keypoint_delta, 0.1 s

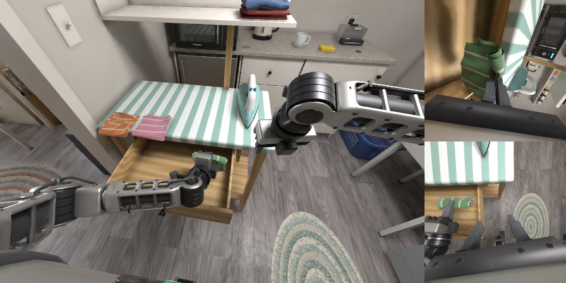R 156 338 270, 4 95 30, 100 -5 3, 54. L -11 486 350, 20 47 86, 11 -88 46, 4. Base. Head 9 49. Camera 1355, 0 75 66, 100 0 0

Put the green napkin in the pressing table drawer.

L500518501500498501500491506
